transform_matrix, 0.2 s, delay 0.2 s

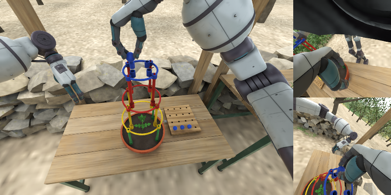R 533 81 720, 0 0 -100, 20 98 0, 19, tips 22 39 153, 33 78 155, 8 78 155. L 546 393 482, -2 -1 -100, 60 80 -2, 56, tips 22 -19 153, 33 -96 154, 9 -96 154. Head 3 46. Camera 136 4 909, 70 4 -72, 5 -100 0
right matrix: -0.981 0.195 -0.005 0.533 0.195 0.981 0.001 0.081 0.005 0.001 -1.000 0.720; gripper: 0.019; thumb: 0.022 0.039 0.153; index: 0.033 0.078 0.155; middle: 0.008 0.078 0.155
left matrix: -0.803 0.595 -0.018 0.546 0.596 0.803 -0.012 0.393 0.008 -0.020 -1.000 0.482; gripper: 0.056; thumb: 0.022 -0.019 0.153; index: 0.033 -0.096 0.154; middle: 0.009 -0.096 0.154
head: 0.051 0.800

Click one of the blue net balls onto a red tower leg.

right matrix: -0.981 0.195 -0.005 0.534 0.195 0.981 0.001 0.079 0.005 0.000 -1.000 0.707; gripper: 0.004; thumb: 0.026 0.070 0.141; index: 0.030 0.060 0.149; middle: 0.008 0.063 0.148
left thumb: 0.022 -0.020 0.153; index: 0.033 -0.096 0.155
